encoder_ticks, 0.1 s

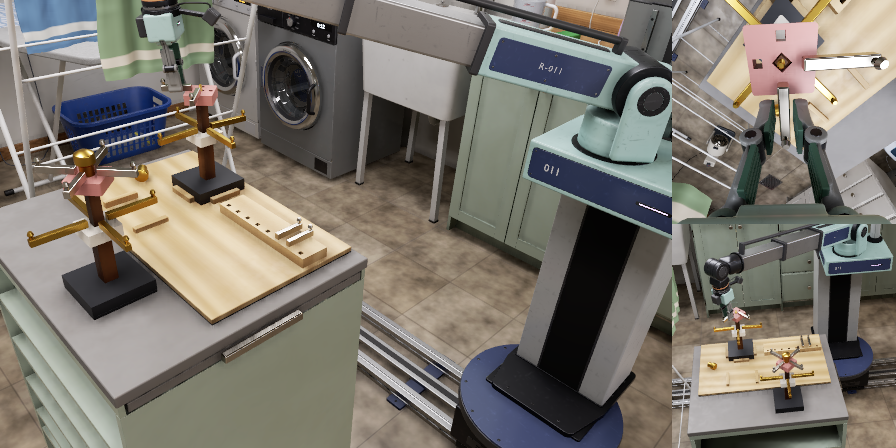R joints 46 102 229 227 0 -108 -1, 662 -624 244, -7 7 -99, 70 71 0, 17. Torso joints 654. Base. Camera 1222 390 635, -60 -60 -53, -72 69 4
2566,3205,229,227,2046,823,2038,17,654,0,0,2048

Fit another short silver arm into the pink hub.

2566,3205,229,227,2046,825,2038,20,654,0,0,2048
